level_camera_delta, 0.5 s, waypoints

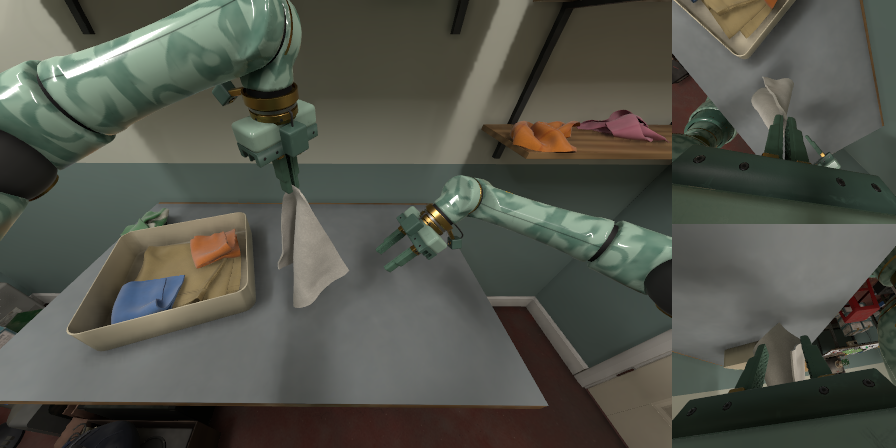R 116 394 349, -69 71 -14, 20 0 -98, 45. L -81 198 347, 1 99 17, 66 -13 74, 5. Base. Head 0 40. Camera 557, 0 64 77, 100 0 0

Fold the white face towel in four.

R496500499500500500500 L500500500500500500502 B500500500
